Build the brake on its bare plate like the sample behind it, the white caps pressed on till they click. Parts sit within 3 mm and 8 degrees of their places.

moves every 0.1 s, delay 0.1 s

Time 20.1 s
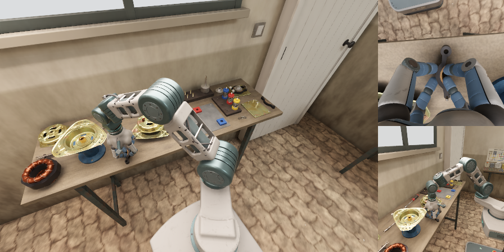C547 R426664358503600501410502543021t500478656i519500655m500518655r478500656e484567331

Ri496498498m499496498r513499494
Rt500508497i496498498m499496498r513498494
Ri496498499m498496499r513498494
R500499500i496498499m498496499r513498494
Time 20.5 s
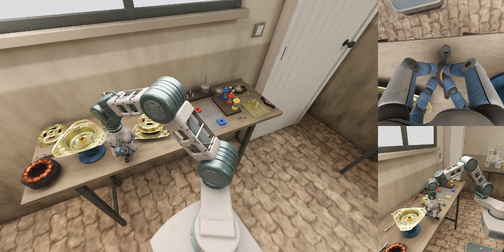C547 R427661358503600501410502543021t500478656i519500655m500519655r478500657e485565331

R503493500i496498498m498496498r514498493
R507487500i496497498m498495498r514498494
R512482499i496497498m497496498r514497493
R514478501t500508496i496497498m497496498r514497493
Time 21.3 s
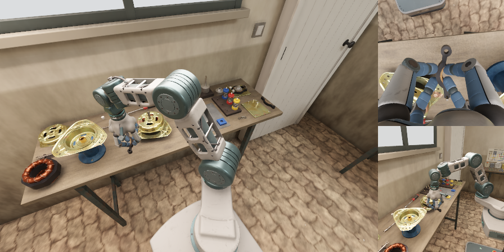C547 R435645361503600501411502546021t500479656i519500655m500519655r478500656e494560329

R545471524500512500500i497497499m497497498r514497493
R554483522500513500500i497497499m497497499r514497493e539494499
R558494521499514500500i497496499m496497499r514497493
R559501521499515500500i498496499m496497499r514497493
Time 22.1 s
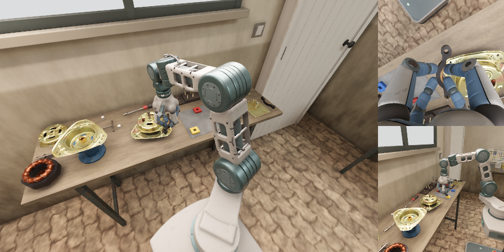C547 R477636380503600500434503575022t500479656i519500655m500519656r479500656e522554329

R553508519500511499500t499508497i498496500m496498499r514496493
R548508514500508499500t499508497i498496500m496498499r515496493
R538506508501505500500t499509496i498496499m496498499r515496493
R527504504t499509496i498496499m496498499r514496493
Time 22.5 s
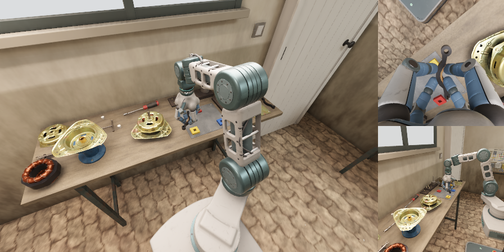C547 R502640389503600499448503585022t500479656i520500656m500519656r479500656e531554330

R513501502t499508496i498496499m496498499r514496493
Rt499508496i498496499m496498499r514496493
R499500500500500499500t499508496i498496499m496498499r515496493
Rt499508497i498496499m496498499r515496493
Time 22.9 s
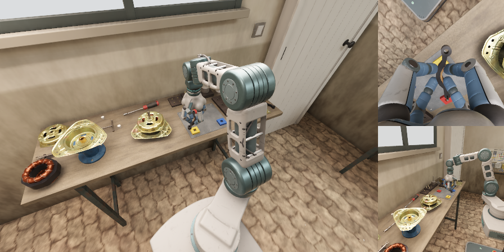C547 R507641390503600499449502586022t500479656i519500656m500519656r479500656e535554329

Rt499508497i499496499m496498499r514496493
R500500500t499508496i499496499m496498499r514496493 B501500500
Rt499508496i498496499m496498499r514496493 B508500500
Rt499508496i498496499m496498499r514496493 B522500500
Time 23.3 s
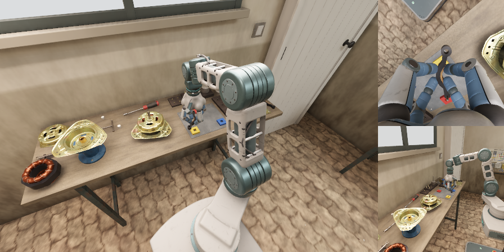C547 R507641390503600500449502586022t500479656i520500655m500519656r479500656e534554329

Rt499508497i498496500m496498499r514496493 B536500500
Rt499508497i498496500m496498499r514496493 B547500501
Rt499508497i498496500m496498499r514496493 B554500501
Rt499508496i498496499m496498499r514496493 B555500501
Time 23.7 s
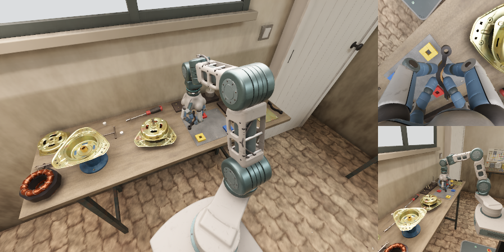C547 R507641390503600500449502586022t500479656i520500656m500519656r479500656e536554326

Rt499508496i498496499m496498499r514496493 B552500501
Rt499508496i498496499m496498499r514496493 B544500501
Rt499508496i498496499m496498499r514496493 B532500500
Rt499508497i498496499m496498499r514496493 B517500500
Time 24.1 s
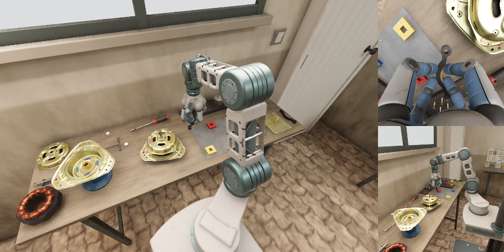C547 R507641390504600499449503586022t500479656i519500656m500519655r479500656e536554327

Rt499507497i498496499m496498499r514496493
Ri498496499m496498499r514496493
Rt499509496i498496499m496498499r514496493
Rt499509496i499496499m496498499r514496493
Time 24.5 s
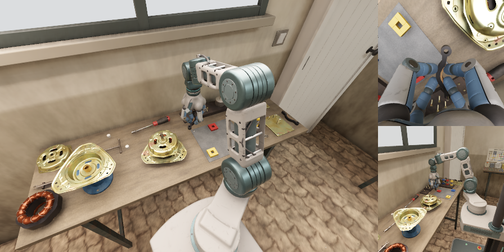C547 R507641390504600499449502586022t500479656i519500656m500519655r479500656e534554329

Rt499508496i498496499m496498499r514496493
Rt499508496i498496499m496498499r514496493
Rt499508496i498496499m496498499r514496493
Rt499507497i498496499m496498499r514496493
Rt499507497i498496499m496498499r514496493
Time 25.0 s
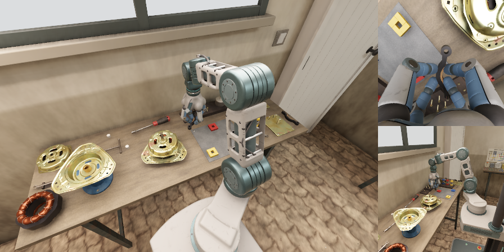C547 R507641390504600499449502586022t500479656i519500655m500519655r479500656e534554329

Ri499496499m496498499r514496493
R502500500t499508496i499496499m496498499r514496493
R511500501500502500500t499508496i498496499m496498499r514496493
R522499503500505500500t499508496i498496500m496498499r514496493
R535498505500512501500t499507497i498496500m496498499r514496493
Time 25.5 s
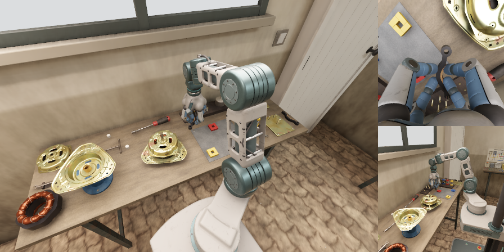C547 R508641390504600499449502586022t500479656i520500655m500519655r479500656e535554328

R546498505501518501500t499507497i498496500m496498499r514496493
R554496505501525501500i498496499m496498499r514496493
R557494506500531500500t499508496i498496499m496498499r514496493
R556494506500535500500t499508496i498496499m496498499r514496493
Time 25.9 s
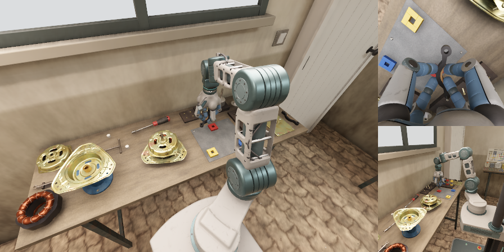C547 R527640393502600499474501596022t500479656i520500656m500519655r479500656e543553326

R555495506500536501500i499496499m496498499r514496493
R554494505501537501500t499508497i499496499m496498499r514496493
R552494505500537500500t499508497i499496499m496498499r514496493
R549495505500537500500t499508497i498496500m496498499r514496493e519505505
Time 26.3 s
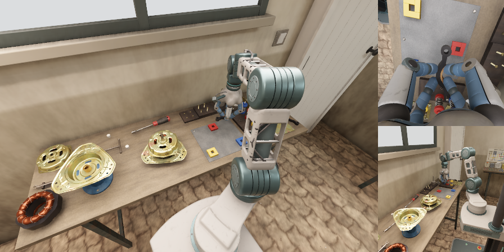C547 R551637395500600499527501596022t500479656i520500655m500519655r479500656e551553326

R549496505500537501500t499508496i498496500m496498499r514496493
R550495504500537501500t499508496i498496500m496498499r514496493
R548495505499537500500t499508496i498496499m496498499r514496493
R548496505499537500500t499508497i498496499m496498499r514496493
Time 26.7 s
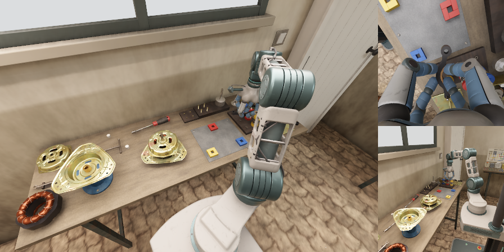C547 R573635398498600499574503567022t500479656i520500656m500519655r479500656e559556330

R550497505499537500500t499507497i498496499m496498499r514496493
R553499506499537500500i499496499m496498499r514496493
R554504507499537500500t499508496i499496499m496498499r514496493
R553514509499535501500t499509496i498496499m496498499r514496493
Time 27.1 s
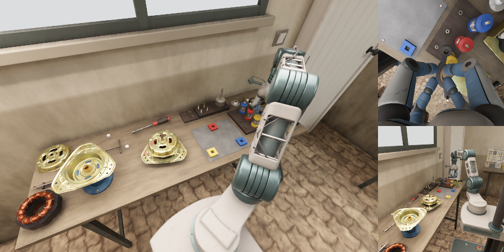C547 R591634400497600498597504525022t500479656i519500655m500519655r479500656e567561336

R550523511499532501500t499508496i498496499m496498499r514496493
R541530511498527500500t499507497i498496500m496498500r514496493
R531532511499521499500t499507497i498496500m496498500r514496493
R519527508500514499500t499508497i498496500m496498500r514496493
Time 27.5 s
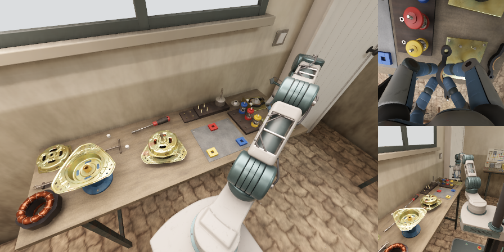C547 R615643404494600497595505471022t500479656i520500655m500519655r479500656e580574346

R511520506500508499500t499508496i498496499m496497499r514496493
R504510504t499508496i498496499m496497499r514496493
Rt499508496i498496499m496497498r514496493
Rt499507497i499496499m496497499r514496493
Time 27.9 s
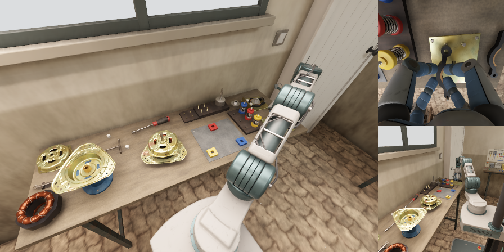C547 R621652406494600497590504457021t500479656i519500656m500519656r479500656e584582349

Rt499507497i499496499m496498499r514496493
Rt499508497i498496499m496498499r514496493
Rt499508497i498496500m496497499r514496494
R499503500501500500500i498496500m496497499r514496494
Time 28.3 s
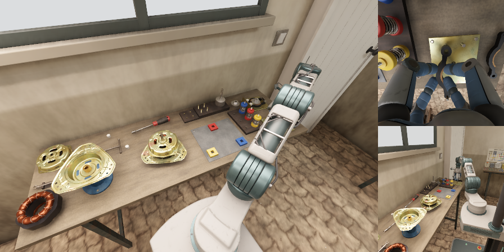C547 R621652407494600498590504457022t500479656i520500655m500519656r479500656e583581350

R499508500501499499500t499508496i498496499m496498499r514496493
R500511499501498498500t499508496i498496499m496498499r514496493e499495496
R500510499501498498500t499508496i499496499m495497498r514496492
R501509498t499507497i499496500m496497499r514496493
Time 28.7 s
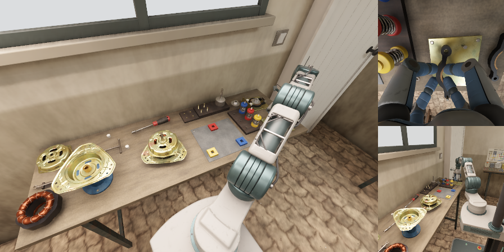C547 R621655407496600499591503459022t500479656i519500656m500519656r479500656e583580349

R500509500t499507497i498496500m496497499r513496494
R499509501t499508497i498496499m496498499r513496494
R500508500t499508496i498496499m496498499r514496493
R500508500t499508496i498496499m495498499r514496493
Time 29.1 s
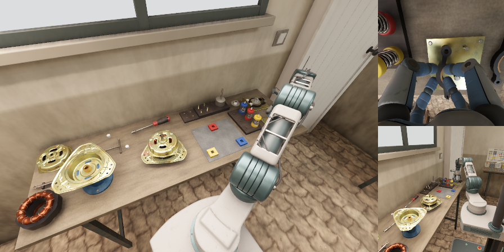C547 R621659406497600499591503459022t500479656i520500656m500519656r479500656e583580349

R500510500t499508496i499496499m495498499r514496493
R500510500t499507497i499496499m495497499r514496493
R499507500t499507497i499496499m495497499r514496493
R499505500t499508497i498496500m495497499r514496493
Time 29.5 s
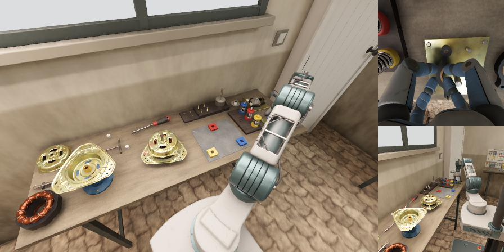C547 R621663406496600499591503459022t500479656i520500655m500519656r479500656e583581349

Rt499508497i498496500m495498499r514496493
Rt499508496i498496499m495498499r513496493
Rt499508496i499496499m495498499r513496493
Rt499508496i499496499m495498499r514496493
R500500500t500504499i499498500m498499500r507498497
R501500500t500500501i500500501m500500501r500500501
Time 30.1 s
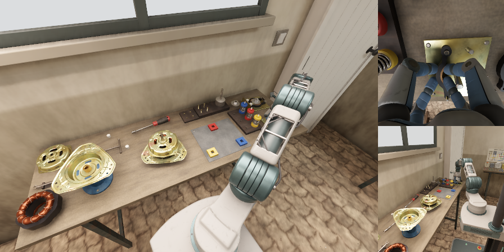C547 R621664407497600499591503459021t500479656i520500655m500519655r479500656e583581350

R502499500t500498500i502500500m500502500r498500500
R501499500t500496499i505500500m500505500r496500499
R500498500t500492500i511500501m500511501r492500500
R500496500t500491501i513500502m500514502r491500501
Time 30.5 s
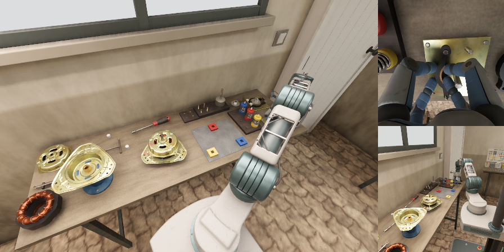C547 R622664406496600499591503459025t500476656i521500655m500520655r475500657e584582350

R500494500t500494501i510500502m500511502r494500501
R500491500i504500501m500505501
R498482500m500501500
R494470500
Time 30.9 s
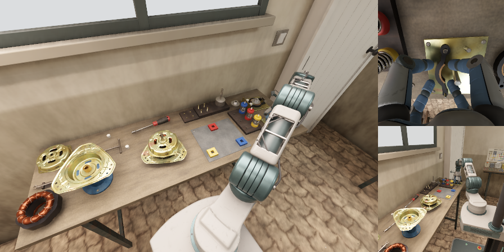C547 R622662406497600499591503459047t500467657i533500657m500533657r468500657e583581349

R485459501500499500500
R473454500500497500500
R460455500500495500500
R450461501500494500500
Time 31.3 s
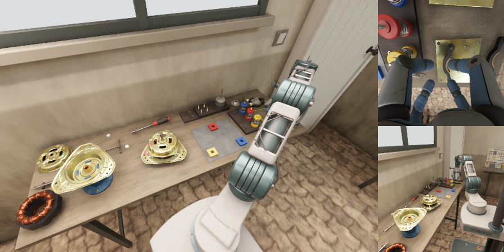C547 R615646407497600500592503461046t500467657i533500657m500533657r467500657e578573347

R443469502499493500500e470477489
R439477502499492501500e470480489
R438486501500491501500e469482490
R435493502500490500500e468485491
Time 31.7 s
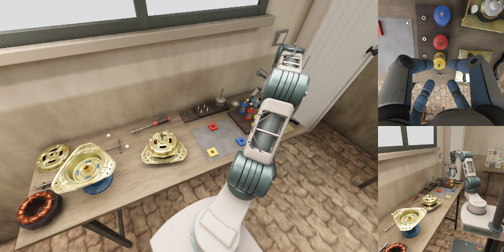C547 R592632407497600499596502471046t500467657i533500657m500533657r467500657e565562342

R434500503500489500500
R436505503500489501500
R437509503500489501500
R436512502500488500500
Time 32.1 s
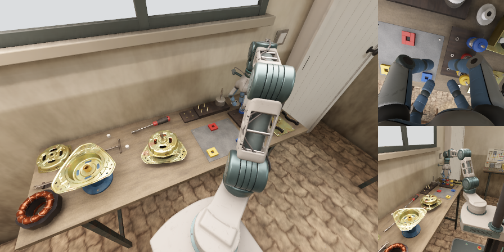C547 R564631408497600500599503486046t500467657i533500657m500533657r467500657e551557338

R436514501500488500500
R437515500500488500500
R438515500501487500500
R437515498501487500500
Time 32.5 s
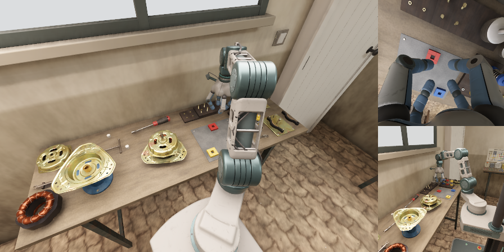C547 R540636408498600499600502502046t500467657i533500657m500533657r467500657e540555338

R436514496500487500500e476502505
R436512495500486500500
R437509494501486500500
R436507492501486501500
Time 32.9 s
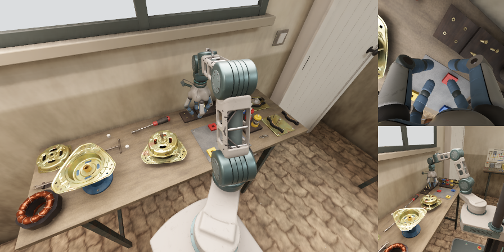C547 R513642407499600499598501521046t500467657i533500657m500533657r467500657e528556340

R436506491500487501500
R437504490500487500500
R437502488500487500500
R437500487501487500500
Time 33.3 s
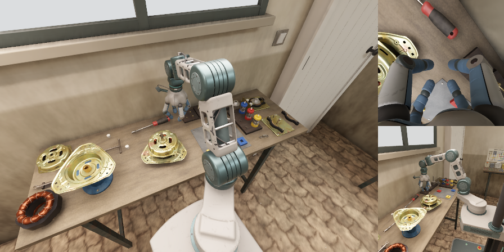C547 R482645403499600499590501543046t500467657i533500657m500533657r467500657e514557342

R437500485501487500500
R437500484500487500500e466509502
R437500483500487500500e465511502
R439500482500488500500
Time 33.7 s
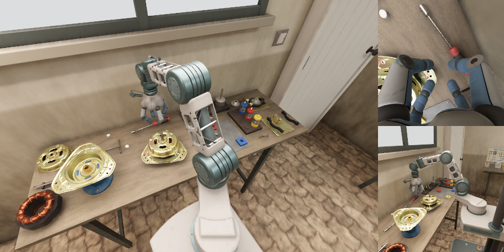C547 R455645396499600500580501560046t500467657i533500657m500533657r467500657e499560343

R438501480500488500500
R438502479501489500500
R440503478501490501500
R440505477500490501500
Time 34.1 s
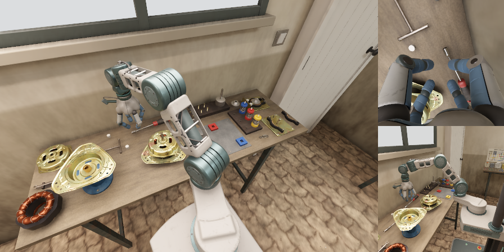C547 R428646388500600500568500573046t500467657i533500657m500533657r467500657e482565342

R441507475500491500500
R441509474501491500500
R445511475501492500500
R451513477500494500500
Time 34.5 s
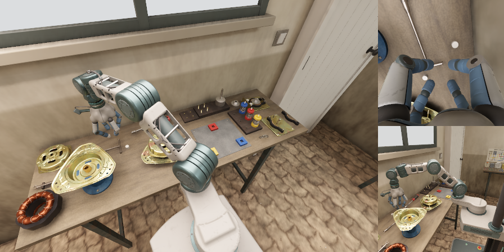C547 R405648378500600500559500581046t500467657i533500657m500533657r467500657e463573338

R462515483500495501500e471524494
R474515490
R486510496500498501500
R495505499
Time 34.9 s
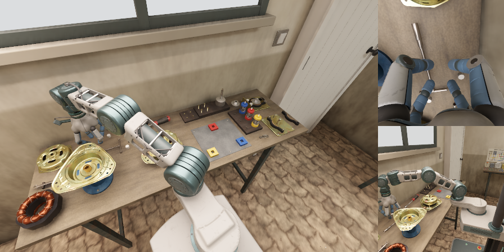C547 R385655369500600500551500586046t500467657i533500657m500533657r467500657e449584335

hold
hold
R500499500
Rm500505501
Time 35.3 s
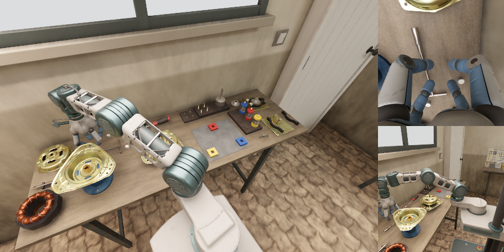C547 R384656369500600500550500587046t500467657i533500657m500533657r467500657e448585335

R500500500m500506501
Rm500506501
Rm500506501
Rm500506501
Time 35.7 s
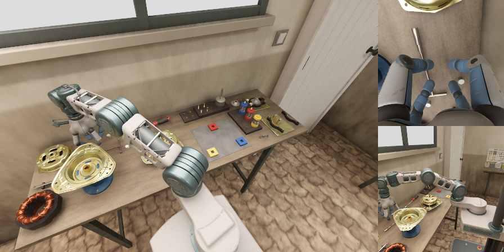C547 R384656369500600500550500587051t500467657i533500657m500537658r467500657e448585335

Rm500506501
Rm500506501
Rm500506501
Rm500506501
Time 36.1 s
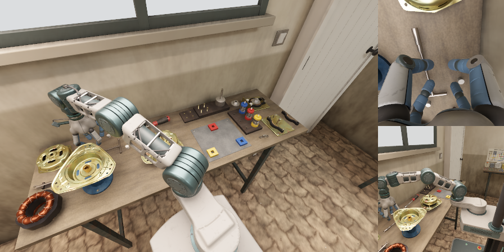C547 R384656369500600500550500587058t500467657i533500657m500544659r467500657e448585335

Rm500506500
Rm500506500
Rm500506500
Rm500506500
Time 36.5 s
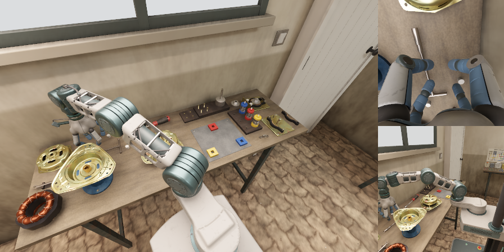C547 R384656369500600500550500587065t500467657i533500657m500551660r467500657e448585335

Rm500506500
Rm500507500
Rm500507500
Rm500507500
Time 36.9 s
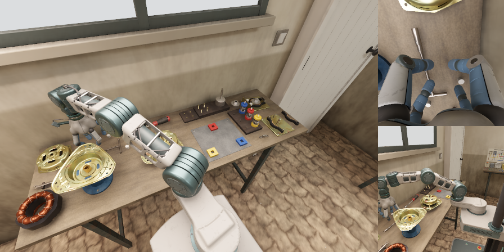C547 R384656369500600500550500587072t500467657i533500657m500558660r467500657e448585335

Rm500507499
Rm500507499
Rm500507499
Rm500507499
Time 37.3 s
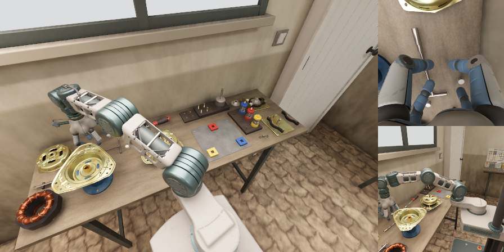C547 R384656369500600500550500587080t500467657i533500657m500567659r467500657e448585335

Rm500507499
Rm500507499
Rm500506499
hold
